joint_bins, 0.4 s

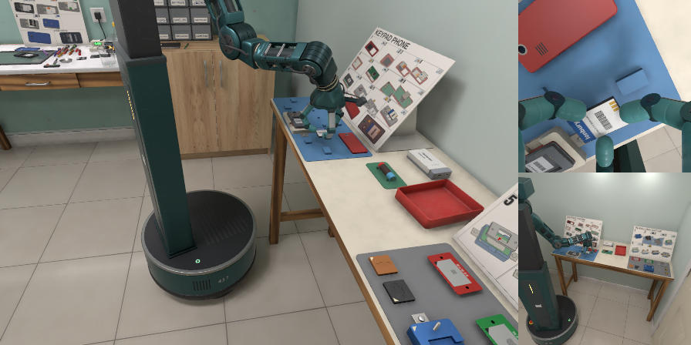R joints 70 24 75 39 -89 104, 297 -399 37, 0 0 -100, -99 -14 0, 37, tips 0 -29 137, 22 12 136, -23 13 137. Torso joints 749. Base. Camera -272 -1011 482, 40 70 -59, 87 -49 2

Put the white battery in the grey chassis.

109 84 194 127 119 152 37 128 128 128 127 128 128 129 127 127 128 128 128 128
